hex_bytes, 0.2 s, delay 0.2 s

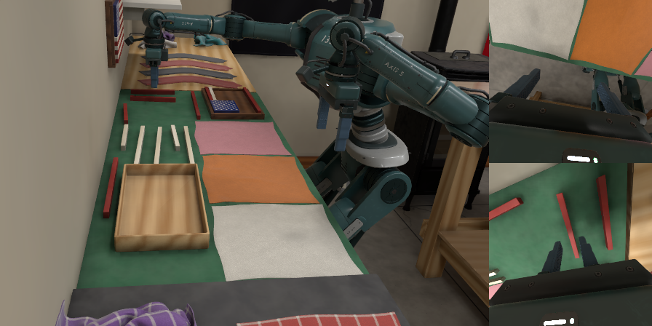R -271 468 1572, 1 100 -1, -9 1 100, 33. L 211 362 936, 0 100 0, -17 0 99, 110. Base. Camera 535, 3 43 90, 100 -8 0

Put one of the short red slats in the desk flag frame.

80A8028B3800800800B3C800800800800800800000800800800
